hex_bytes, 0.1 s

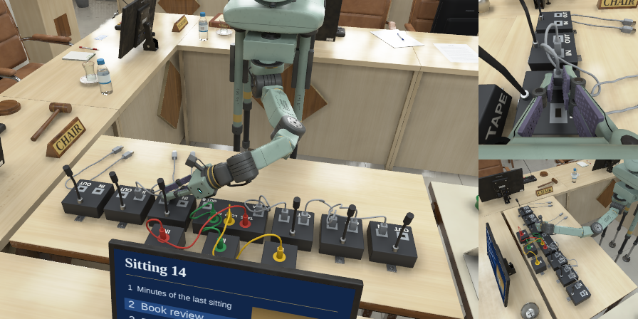R -188 751 840, -84 53 15, 19 4 98, 14. Base. Camera 827, 1 60 80, 100 -1 0

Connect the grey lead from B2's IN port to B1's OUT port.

800800800800800800FFF800800800
